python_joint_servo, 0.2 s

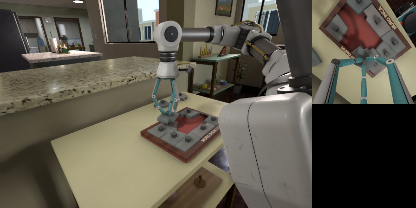R joints 136 42 -98 111 -71 91 134, 520 -92 823, 0 0 -100, -41 91 0, 13, tips 0 -11 198, 12 6 199, -12 7 199. Torso joints 94. Base. Camera 82 280 1104, 75 -53 -39, -59 -80 -4
arm.servo_j([2.382, 0.728, -1.703, 1.942, -1.236, 1.595, 2.341])
arm.gripper.move(0.013)
arm.move_thumb(0.000, -0.011, 0.198)
arm.move_index(0.012, 0.006, 0.199)
arm.move_middle(-0.012, 0.007, 0.199)
torso.move(0.094)
base.move(0.000, 0.000, 0.000)

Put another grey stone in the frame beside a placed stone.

arm.servo_j([2.403, 0.886, -1.740, 1.962, -1.262, 1.631, 2.421])
arm.gripper.move(0.000)
arm.move_thumb(0.000, -0.001, 0.195)
arm.move_index(-0.006, -0.001, 0.192)
arm.move_middle(0.006, -0.001, 0.192)
